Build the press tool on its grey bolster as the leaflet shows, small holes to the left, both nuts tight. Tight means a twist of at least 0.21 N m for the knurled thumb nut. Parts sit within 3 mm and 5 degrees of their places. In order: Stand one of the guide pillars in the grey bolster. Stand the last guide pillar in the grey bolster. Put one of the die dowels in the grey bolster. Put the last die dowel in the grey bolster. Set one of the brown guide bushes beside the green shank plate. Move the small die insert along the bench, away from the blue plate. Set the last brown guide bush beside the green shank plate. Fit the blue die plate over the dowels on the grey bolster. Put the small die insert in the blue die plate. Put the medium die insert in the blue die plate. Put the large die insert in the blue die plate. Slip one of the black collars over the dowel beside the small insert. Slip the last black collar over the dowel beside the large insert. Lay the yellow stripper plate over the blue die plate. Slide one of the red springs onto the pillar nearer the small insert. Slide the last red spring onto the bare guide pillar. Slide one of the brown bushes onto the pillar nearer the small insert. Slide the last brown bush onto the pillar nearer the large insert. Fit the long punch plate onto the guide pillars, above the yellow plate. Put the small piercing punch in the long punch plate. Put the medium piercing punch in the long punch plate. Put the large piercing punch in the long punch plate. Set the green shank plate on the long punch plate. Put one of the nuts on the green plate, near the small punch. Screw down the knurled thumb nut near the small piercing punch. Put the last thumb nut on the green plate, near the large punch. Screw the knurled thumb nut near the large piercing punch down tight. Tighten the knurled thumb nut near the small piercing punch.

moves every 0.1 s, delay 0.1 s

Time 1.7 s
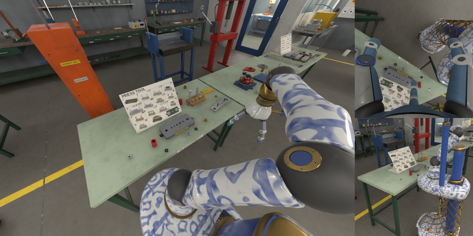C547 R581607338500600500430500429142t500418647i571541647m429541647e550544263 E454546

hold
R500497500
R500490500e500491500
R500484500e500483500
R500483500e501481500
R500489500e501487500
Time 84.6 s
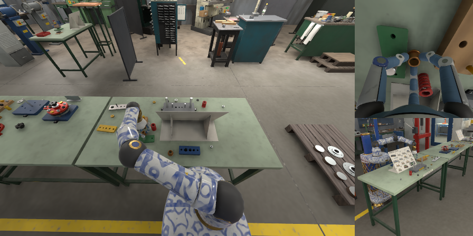C550 R434679367500600500530500595027t500479645i519511645m481511646e458597291 E500550

R500499500m499501500
Rt500499501i501501501m498501501
Rt500498501i502501501
R500499500
R500494500e499501498
R500484500
R500474494
R500466484500499500500
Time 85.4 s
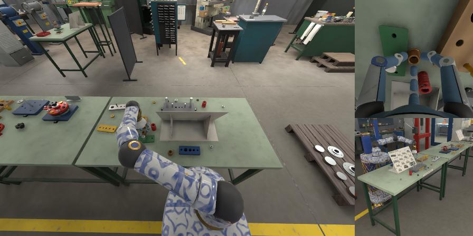C550 R434675367500600500530500595032t500476646i521512646m479512646e458596291 E500550

R502471470
R507485456500498499500e493479455
R517496452500497499500e494481451
R531500456499496499500e499480456
R544501467499496499500e503480468
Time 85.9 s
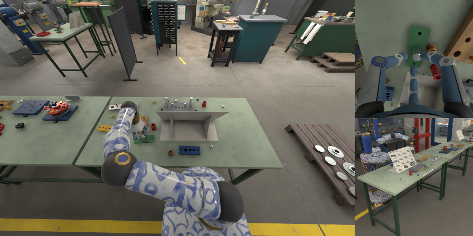C550 R437664350500600501527499596032t500476646i521512646m479512646e456584273 E500550

R551501479499496499500e506482481
R555501488499497499500e507483492
R557501494499497499500e508484501
R558501498499497499500e507486507
R558501500500497499500e508488513
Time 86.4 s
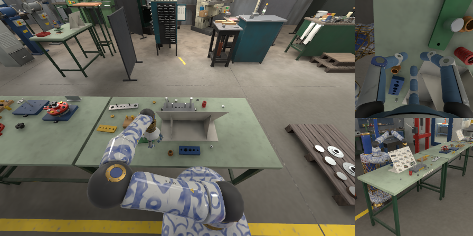C550 R463665340499600501521500598032t500476646i521512646m479512646e459573263 E500550

R558500501500498498500e508489517
R558500501499498498500e509489521
R558501501500497499500e511490524
R558501501500497499500e513490527
R558500501500497499500e514492530
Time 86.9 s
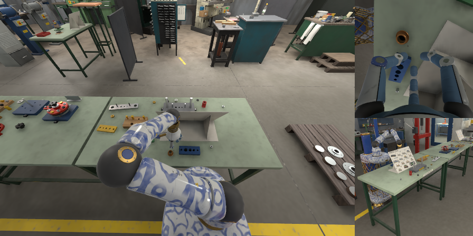C550 R493665340499600500516500599032t500476646i521512646m479512646e464566273 E500550

R558500501500497499500e515493533
R557500501500498499500e518494534
R557500501500498499500e521494536
R558500501500497499500e524496537
R557500501500497499500e527497538
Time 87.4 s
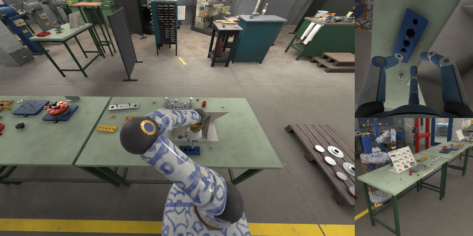C550 R524665340499600501511500599032t500476646i521512646m479512646e474562291 E500550

R555502501500498499500e529499537
R555504500500498499500e532502537
R544510500500498499500e527506532
R526516500
R510516500
